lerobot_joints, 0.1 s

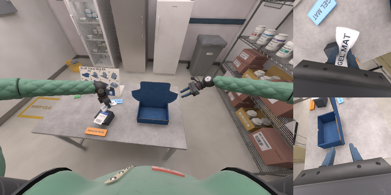R joints 80 68 -104 108 124 -43 -69, 691 -295 223, 5 71 -70, 100 -9 -3, 45. L joints 86 60 -115 117 74 -66 10, 630 321 146, 0 0 -100, -77 -64 0, 29. Torso joints 857. Base. Head 0 49. Camera 143 -1 813, 65 0 -76, 0 -100 0
{"right_j1.pos": 80.4, "right_j2.pos": 67.7, "right_j3.pos": -104.1, "right_j4.pos": 107.8, "right_j5.pos": 124.5, "right_j6.pos": -42.8, "right_j7.pos": -68.8, "right_grip.pos": 41, "left_j1.pos": 86.0, "left_j2.pos": 60.4, "left_j3.pos": -114.7, "left_j4.pos": 116.9, "left_j5.pos": 74.1, "left_j6.pos": -66.2, "left_j7.pos": 10.3, "left_grip.pos": 26, "t1.pos": 857.4, "forward.pos": 0.0, "left.pos": 0.0, "turn_left.pos": 0.0, "pan.pos": -0.1, "tilt.pos": 48.6}

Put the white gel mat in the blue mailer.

{"right_j1.pos": 80.4, "right_j2.pos": 67.8, "right_j3.pos": -104.1, "right_j4.pos": 107.9, "right_j5.pos": 124.5, "right_j6.pos": -42.8, "right_j7.pos": -68.7, "right_grip.pos": 41, "left_j1.pos": 84.9, "left_j2.pos": 54.7, "left_j3.pos": -113.2, "left_j4.pos": 117.5, "left_j5.pos": 73.6, "left_j6.pos": -67.3, "left_j7.pos": 27.1, "left_grip.pos": 26, "t1.pos": 856.3, "forward.pos": -0.1, "left.pos": 0.0, "turn_left.pos": 0.0, "pan.pos": 0.1, "tilt.pos": 48.6}
